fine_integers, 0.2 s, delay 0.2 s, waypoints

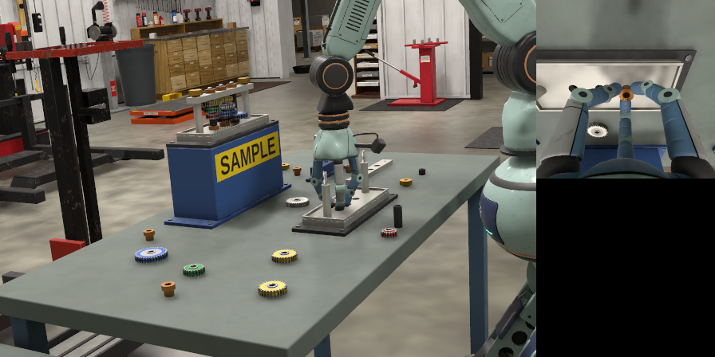R 359 81 37, 0 0 -100, 80 59 0, 16, tips 0 -15 146, 15 8 146, -14 8 146. Base. Camera 314 1521 438, 12 -96 -23, -99 -11 -8
35940,8136,3719,-14151,-28013,-54,1566,0,-1479,14599,1451,810,14598,-1411,772,14586,0,0,0

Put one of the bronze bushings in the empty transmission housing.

35919,8142,3407,-14152,-28017,-60,107,0,-1215,14438,995,569,14395,-1016,528,14390,-75,-23,0
